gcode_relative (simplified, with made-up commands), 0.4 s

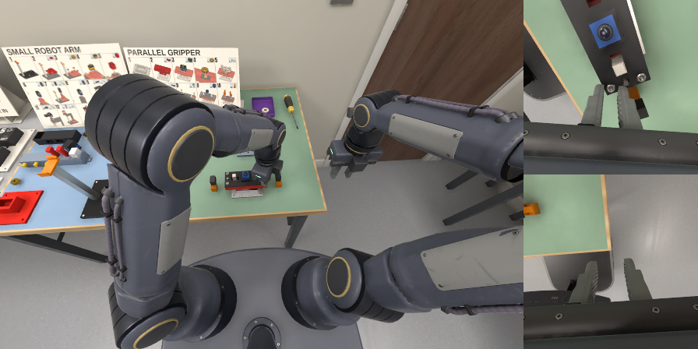R 337 -249 172, 0 0 -100, 0 -100 0, 32. L 385 -45 79, 0 0 -100, 89 -46 0, 16. Base. Head -4 58. Camera 40 -6 670, 53 -4 -85, -7 -100 0

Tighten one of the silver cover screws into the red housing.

T2 G91 G1 X0.1 Y-0.6 Z-0.6 A0.0 B0.1 C0.3 S6.1
